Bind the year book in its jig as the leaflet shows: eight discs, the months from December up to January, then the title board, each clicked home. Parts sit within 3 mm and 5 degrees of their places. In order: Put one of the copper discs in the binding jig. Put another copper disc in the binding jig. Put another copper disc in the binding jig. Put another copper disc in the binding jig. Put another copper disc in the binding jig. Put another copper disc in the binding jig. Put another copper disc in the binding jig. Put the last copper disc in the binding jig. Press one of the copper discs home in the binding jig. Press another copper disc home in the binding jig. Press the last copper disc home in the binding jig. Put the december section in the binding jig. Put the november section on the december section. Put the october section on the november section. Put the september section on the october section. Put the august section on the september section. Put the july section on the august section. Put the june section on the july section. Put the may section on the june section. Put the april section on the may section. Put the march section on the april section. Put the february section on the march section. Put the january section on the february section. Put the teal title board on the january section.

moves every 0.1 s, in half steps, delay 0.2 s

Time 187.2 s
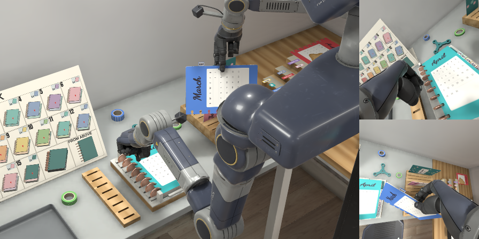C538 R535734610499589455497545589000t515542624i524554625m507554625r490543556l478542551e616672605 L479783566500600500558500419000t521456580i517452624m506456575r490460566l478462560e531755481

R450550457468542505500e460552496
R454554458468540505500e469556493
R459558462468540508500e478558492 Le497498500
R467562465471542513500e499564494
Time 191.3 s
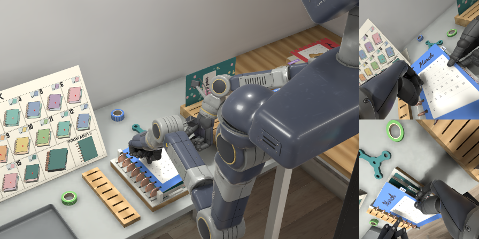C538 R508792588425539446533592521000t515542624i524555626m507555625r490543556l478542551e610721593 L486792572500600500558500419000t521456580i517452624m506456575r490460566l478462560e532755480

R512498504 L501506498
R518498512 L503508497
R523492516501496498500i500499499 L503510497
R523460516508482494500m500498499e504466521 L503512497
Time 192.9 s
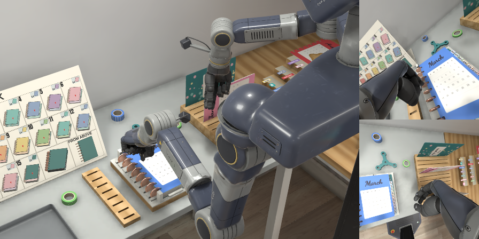C538 R534757603496587451504550587004t514538624i524556625m506556625r490540566l478540558e615682605 L479783567500600500558500419000t521456580i518454624m506456575r490460566l478462560e530756481

R589500526540458512500 Li499499500
R589504526541458513500l500499501e607476486
R585506525541456513500
R584510524540456512500
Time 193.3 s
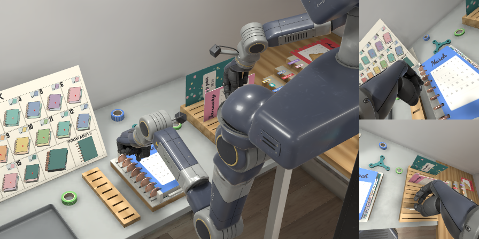C538 R553756610500598480471519594003t515538624i524556625m506556625r490540566l479540559e639676604 L479783566500600500558500419000t521456580i517454624m506456575r490460566l478462560e530755481

R578516522536462509500
R555528519522478505500 Li500498501
R530538511506492502500e530526486
R511526506
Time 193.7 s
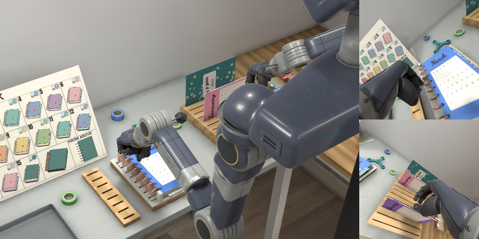C538 R570759617495600507443491582003t515538624i524556625m506556625r490540566l478539560e661679596 L479783566500600500558500419000t521456580i518454624m506456575r490460566l478462560e530755480

hold
hold
hold
R501498498
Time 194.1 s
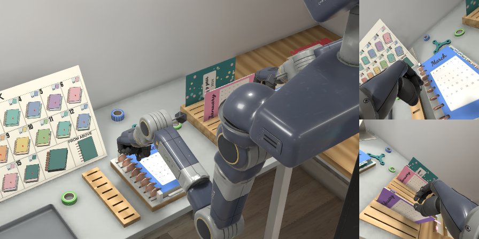C538 R572764618494600508442490581003t515538624i524556625m506556625r490540566l478539560e662681595 L479783567500600500558500419000t521456580i518453624m506456575r490460566l478462560e530755480

hold
R501506498
R500518497502500501500
R498524499
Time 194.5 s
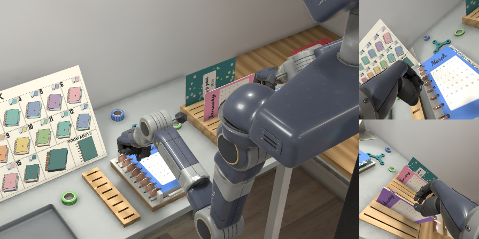C538 R573764618494599508442490581003t515538624i524556625m506556625r490540566l478539560e662682595 L479783566500600500558500419000t521456580i518453624m506456575r490460566l478462560e531755480

R500522497
R501518496
R503514497
R501512498
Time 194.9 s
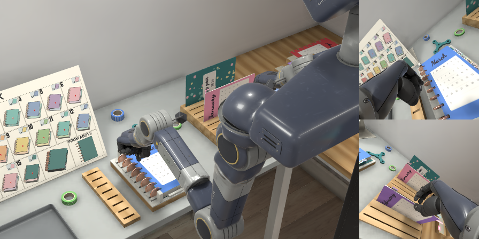C538 R572769618493599508442489581003t515538624i524556625m506556625r490540566l478539560e662687595 L479783566500600500558500419000t521456580i518453624m506456575r490460566l478462560e531755480

R501510496e493508502
R501508496e495502503
R501502496e493502502
Re496498502
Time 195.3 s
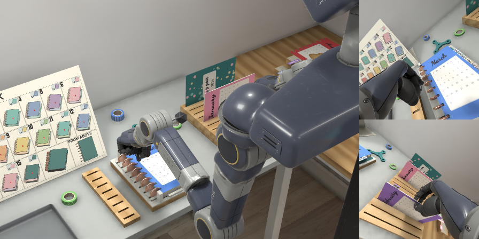C538 R573772618494599509442489581003t515538624i524556625m506556625r490540566l478539560e662689595 L479783566500600500558500419000t521456580i518453624m506456575r490460566l478462560e530755481

hold
hold
Rt500504500i500496500m500496500
hold
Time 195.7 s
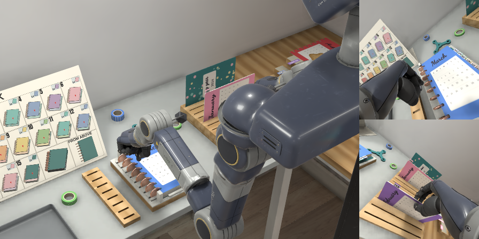C538 R573772618493599509442489581003t515538624i524556625m506556625r490540566l478539560e662689595 L479783566500600500558500419000t521456580i518453624m506456575r490460566l478462560e530755481

Rt500504500i499495500m500496500
Rt500504498i499498499m500499499
Rt501512496i498495498m500496498r500500498l501501498
Rt502519492i498492496m499493496r500500497
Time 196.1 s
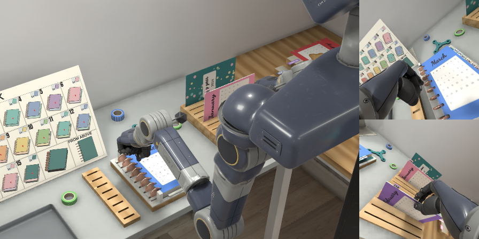C538 R573772618493599509442489581000t515539625i524553626m506554625r490540566l478539560e662689595 L479783566500600500558500419000t521456580i518453624m506456575r490460566l478462560e530755481

Rt502520492i498491496m499492496r500500497l501500497e505518494
Ri498490496m499491495r500500497l501500497e518544481
Rr500500497e521558474
Rr500500497l500500498e520562470
Rr500500497l500500498e518566465
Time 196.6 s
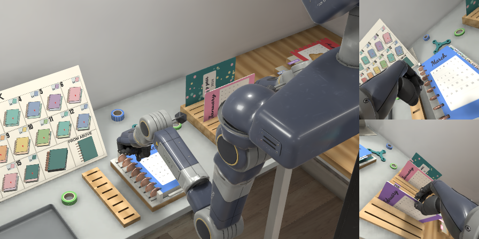C538 R573772618494599508442489581000t515541624i524553625m505553625r490540562l479539556e666696591 L479783566500600500558500419000t521456580i518453624m506456575r490460566l478462560e530755481

Re513568462
Rr500501497l500501498e507568459
R500496497e502560463
R500486497498500496500e497526487
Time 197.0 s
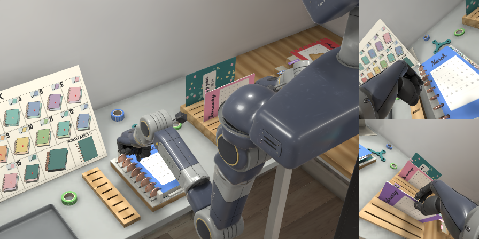C538 R573772618493599508442489581000t515541624i524553625m505553625r490540559l479540554e669711583 L479783566500600500558500419000t521456580i518453624m506456575r490460566l478462560e530755481

R500472497494500495500r500501498l500501498e493486515
R500458500491500492500
R498444499489500491500
R494420495492500494500r499502499
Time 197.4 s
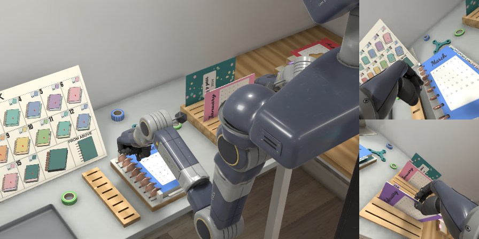C538 R573768618496600505442494581000t515541624i524553625m505553625r490541557l478541552e668711584 L479783566500600500558500419000t521456580i518453624m506456575r490460566l478462560e530755481

R494398492e490440531 L500498497
R493388489e493436528
R492390488e487438526
R480404486494506498500e468444533
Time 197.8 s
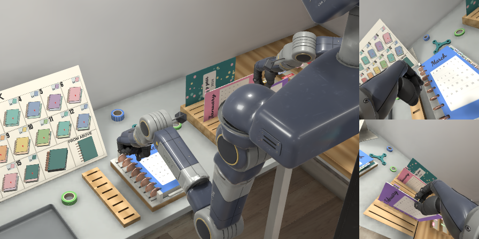C538 R572749617500600501442499581000t515541624i524553625m505553625r490543556l478541551e667698590 L479783567500600500558500419000t521456580i518453624m506456575r490460566l478462560e530755481

R465422482488514496500e442448543
R448454478481526492500e416458550
R435484473473536489500
R428500468470540486500e382474541
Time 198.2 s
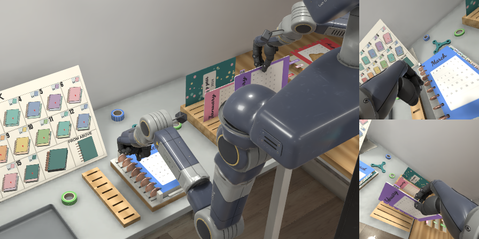C538 R567730614502600494448506586000t515541624i524553625m505553625r489543556l478541551e655687599 L479783566500600500558500419000t521456580i518453624m506456575r490460566l478462560e530755481

R428506468469542488500e385474527
R431514467469542490500
R433522468469542493500
R436534471470542499500
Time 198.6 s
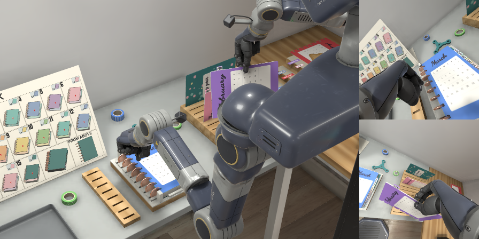C538 R551731607505595470479531593000t515541624i524553625m505553625r489543556l478541551e629683606 L478783566500600500558500419000t521456580i518453624m506456575r490460566l478462560e530756481

R437542472469540503500
R440548472468540505500e446542490
R440550472468542505500e456540487
R445554473468542508500
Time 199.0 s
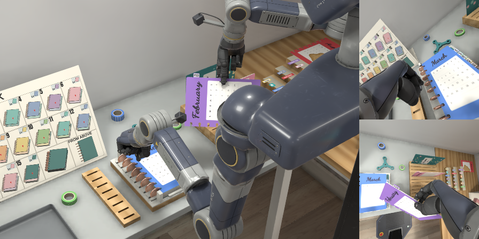C538 R535738599492585447507553584000t515541624i524553625m505553625r489543556l478541551e614691605 L479783566500600500558500419000t521456580i518453624m506456575r490460566l478462560e530755481

R449558474468542508500
R456560477471540513500
R462564480474540520500
R467566481475542521500
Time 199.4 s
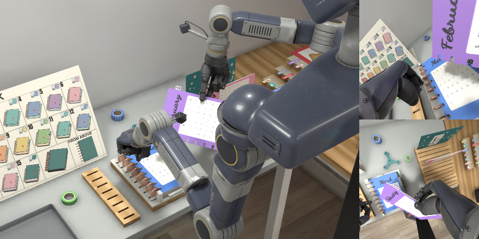C538 R522751593469568434528573562000t515541624i524553625m505553625r489543556l478541551e609704601 L478783566500600500558500419000t521456580i518453624m506456575r490460566l478462560e530755481

R470570480474542520500
R473570483475542521500
R474570484476540519500
R483562486485528516500
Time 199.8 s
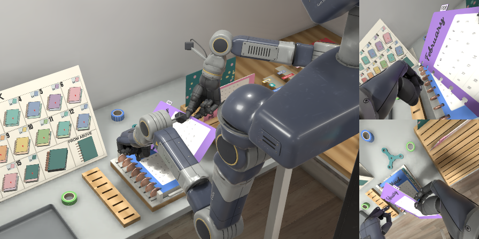C538 R513766589439548437532588536000t515541624i524553625m505553624r489543556l478541551e613721594 L479783566500600500558500419000t521456580i518453624m506456575r490460566l478462560e530755481

R492552491492516509500
R498528496
R500508497
R501498498502500501500
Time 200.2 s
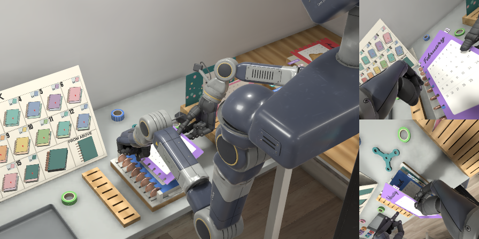C538 R509778587424535445528594520000t515541624i524553625m505553624r489543556l478541551e615730588 L479783566500600500558500419000t521456580i518453624m506456575r490460566l478462560e530755481

hold
hold
R498512493498502499500
R495524491498504499500
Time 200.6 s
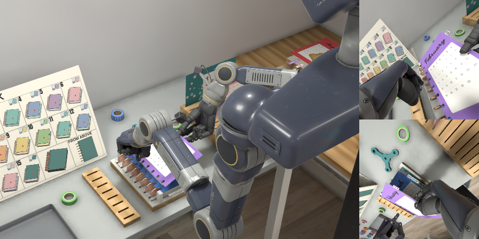C538 R509778588424535445528594521000t515541624i524553625m505553624r489543556l478541551e616730588 L479783566500600500558500419000t521456580i518453624m506456575r490460566l478462560e530755481

R498522493
R503516500500502500500m500492496
R503508503
R500500503
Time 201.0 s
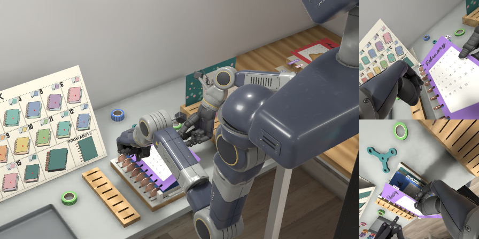C538 R508783587423535447529594519000t515541624i524553625m505553624r489543556l478541551e615731586 L478783566500600500558500419000t521456580i518453624m506456575r490460566l478462560e530755481

R499498502
R499500502
R497500503
R499500504
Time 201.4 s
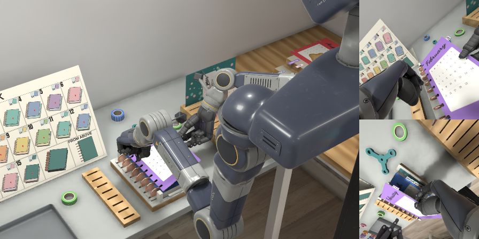C538 R508784587423535447529594519000t515541624i524553625m506553624r489543556l478541551e614731586 L479783566500600500558500419000t521456580i518453624m506456575r490460566l478462560e530755481

R504502498e499496504
R507506495 L503500500
R507512495i497490495 L511504506
R505518497503500497500 L520512511
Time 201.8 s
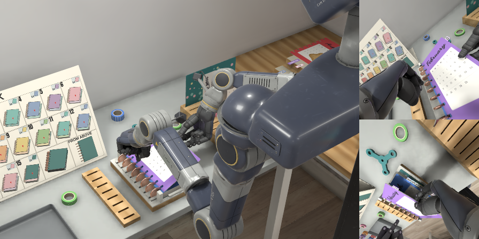C538 R508784588423535447529594519000t515541624i524553625m506553624r489543556l478541551e614731586 L478783566500600500558500419000t521456580i518453624m506456575r490460566l478462560e530755481

R503520500 L524516515
R503518500503500497500 L526518516
R503518500504500495500 L524516515
R503518500 L521514512
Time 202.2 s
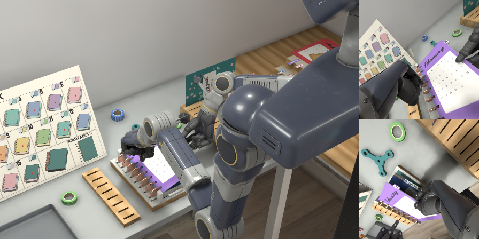C538 R508788588423537447530593520000t515541624i524553625m506553625r489543556l478541551e613732586 L483786569500600500558500419000t521456580i518453624m506456575r490460566l478462560e531755480

R501510498501500498500 L512508507
hold
R501500498
hold
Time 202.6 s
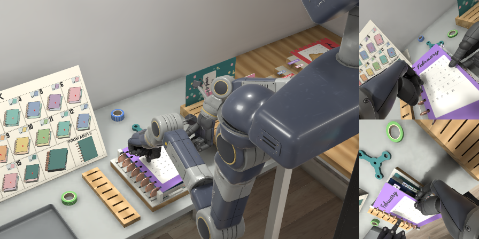C538 R509792588424539448532592522000t515541624i524553625m506554625r489543556l478541551e612732585 L486788572500600500558500419000t521456580i518453624m506456575r490460566l478462560e531755481

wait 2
Rt501509497i499495498m500496498 L503508500
Rt501500500i500499500m500499500 L506518499
Rt500498500i500501500m500502500 L504522498499502502500
Ri500501500 L501518498
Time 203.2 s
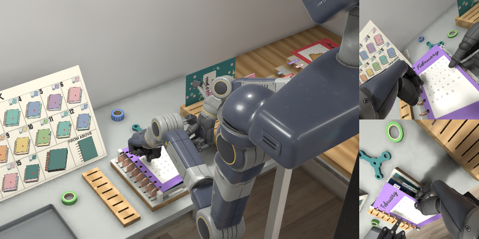C538 R509792588424539448532592522000t515541624i524553625m506554625r489543556l478541551e612732585 L486790572500600500558500419000t521456580i518453624m506456575r490460566l478462560e532755480

R506498502 L501510498502500501500
R512498504 L501508498
R518498510 L501508498i499499500
R523492516501498498500i499499499 L503508497i499498501
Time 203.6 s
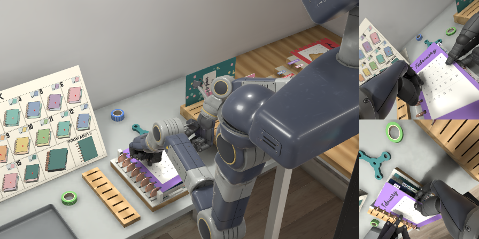C538 R509792589424539448533592522002t515539624i525556625m506556625r489543556l478541551e613732585 L486793572499600500558501418000t521456580i518453624m506456575r490460566l478462560e532756479

R522460518508482494500e501470527 L501510496
R517428517513466487500t500499500r500499502l500499501e483444543 L500510497
R515418520517458485500i500501500r501496503l501497503e473434543 Li499497501
R516420521523454485500t500498500r500499505l501498505 L501508496i499496501
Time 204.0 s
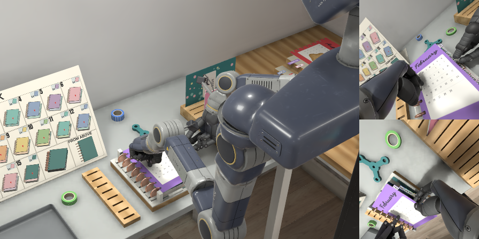C538 R514786592431544443533590528001t515539624i524555625m506556625r490543556l478541551e614726590 L486793572499600501558501418000t521456580i518454624m506456575r490460566l478462560e532756479

R520426526528454484500i500501501r500499504 L502496494i499495502
R522432533533454485500r500501505 L502482494
R523436535535452485500l500501503 L495460493i499498501
R525440533535452485500r500500503e482434522 L484446487i500501500
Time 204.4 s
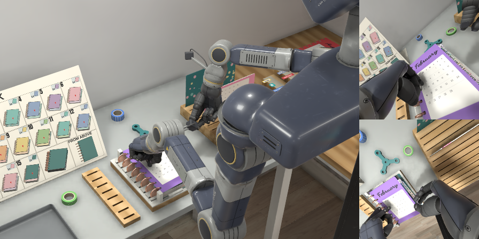C538 R519770598459563434529578556003t515538624i524556625m506556625r490541561l479539556e609712598 L486793572500600500558500418000t521456580i517451625m506456575r490460566l478462560e532755479

R526448534535452485500r500500502l500500502e488436518 L469456475i500502499
R528458541536454488500l500500501 L457472467
R535470555538456498500r500499501l500500501 L471486476
R544480567541456507500r500499501l501500501 L490494490
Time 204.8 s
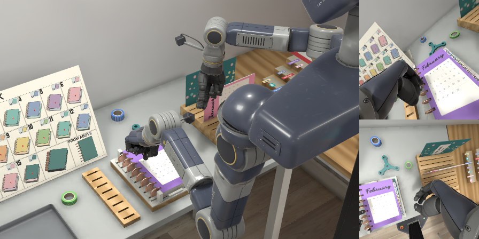C538 R526758607490583445511556582004t515537624i524556626m506556625r490541565l478539558e607699602 L481784568499600500558501418000t521456580i517452624m506456575r490460566l478462560e531755480

R552492573542456511500e578490512
R553500577541458513500e585494507
R551504577541458513500e588502500
R551506577541456513500e589508492
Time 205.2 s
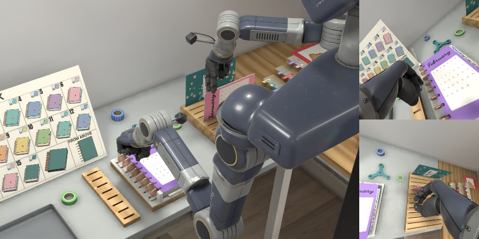C538 R537756623501596472479527594004t515537624i524556626m506556625r490540566l479539559e624696604 L479782566499600500558501418000t521456580i517452624m506456575r490460566l478462560e531755480

R550510572540458512500e587514485
R548516565535462511500e576514482
R536528545522476508500
R524536525
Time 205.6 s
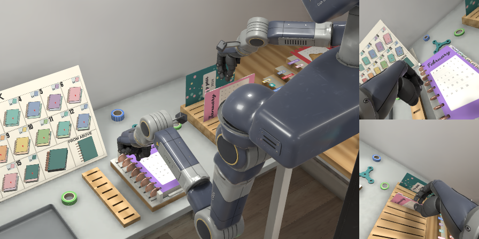C538 R548758641496600502447496585004t515537624i524556626m506556625r490540566l479539559e643698602 L479783566499600500558500418000t521456580i517452624m506456575r490460566l478462560e531755480

R511526509 L498500499
hold
hold
hold
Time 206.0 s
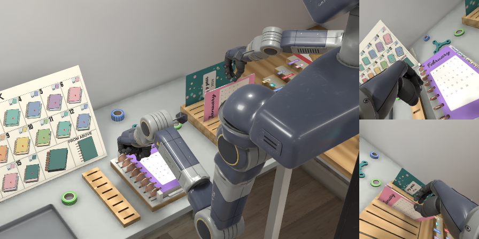C538 R552764647494599508442490581004t515537624i524556626m506556625r490540566l479539559e646701600 L479783567499600500558500418000t521456580i517452624m506456575r490460566l478462560e531755480

R496510502
R492522506
R493524505
R497520500
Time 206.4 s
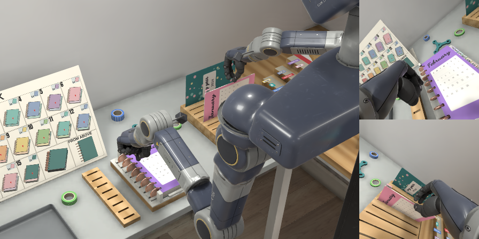C538 R551766648494599508442490581004t515537624i524556626m506556625r490540566l479539559e644703600 L479783566499600500558501418000t521456580i517452624m506456575r490460566l478462560e531755480

R500516497
R503512497
R503510497
R501510498
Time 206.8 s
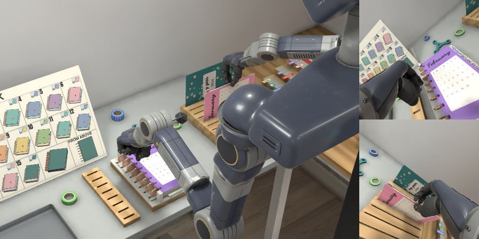C538 R551771648494599508442490581004t515537624i524556626m506556625r490540566l479539559e643705599 L479783567499600500558500418000t521456580i517452624m506456575r490460566l478462560e531755480

R500506497
hold
hold
hold
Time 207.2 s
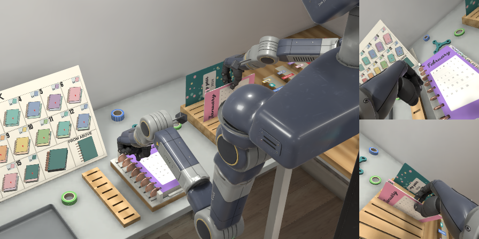C538 R551772648494599508442490581004t515537624i524556626m506556625r490540566l479539559e643706599 L479783566499600500558500418000t521456580i517452624m506456575r490460566l478462560e531755480

Rt500504500i500495500m500496500
hold
Ri500495499m500496500
Rt501503499m500499499
Rt502511495i498495497m500496497r500500498l500500498
